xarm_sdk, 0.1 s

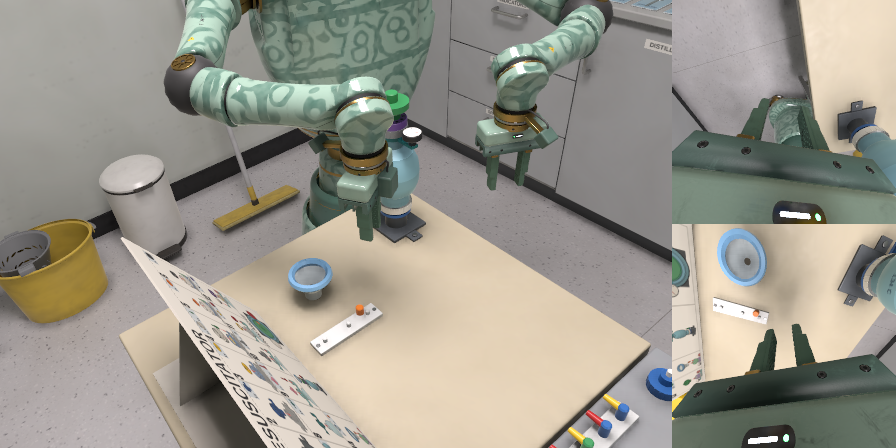R 559 -129 145, -1 1 -100, -76 65 1, 23. L 483 158 103, 0 -1 -100, -13 -99 1, 41. Base. Camera 1212 -322 712, -76 16 -63, 28 95 -10
right.set_servo_cartesian([559.4, -128.8, 145.3, 179.2, 0.0, -130.2])
right.set_gripper_position(180)
left.set_servo_cartesian([482.9, 158.3, 103.4, 179.4, 0.0, -7.4])
left.set_gripper_position(320)
base.move(0.0, 0.0, 0.0)

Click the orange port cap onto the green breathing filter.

right.set_servo_cartesian([588.7, -146.9, 93.7, 180.2, 0.5, -126.7])
left.set_servo_cartesian([482.8, 158.5, 103.3, 179.3, 0.1, -7.4])
base.move(0.1, 0.0, 0.0)
